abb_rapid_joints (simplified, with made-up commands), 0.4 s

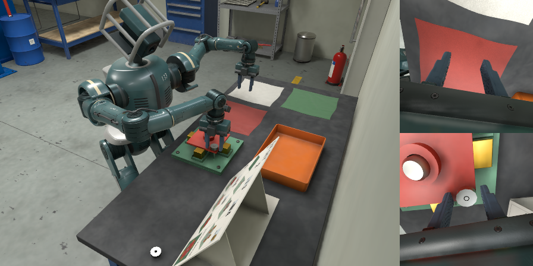R joints 99 0 -91 86 -82 91 -31, 403 82 83, 2 -2 -100, 89 45 1, 46. L joints 84 126 -71 123 -75 99 -72, 182 506 112, 3 -7 -100, 94 34 0, 50. Torso joints 314. Base. Camera 1071 -571 819, -61 53 -58, 66 75 -1
T_ROB_R: MoveAbsJ [98.8,0.4,-90.6,85.9,-82.4,91.3,-31.0], v10, fine, tool0;
T_ROB_R: g_MoveTo 45.7;
T_ROB_L: MoveAbsJ [84.4,126.5,-71.1,122.6,-74.9,98.8,-71.9], v10, fine, tool0;
T_ROB_L: g_MoveTo 50.1;
Set_torso [314.4];
Set_base [0.0,0.0,0.0];

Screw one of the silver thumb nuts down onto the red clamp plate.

T_ROB_R: g_MoveTo 39.7;
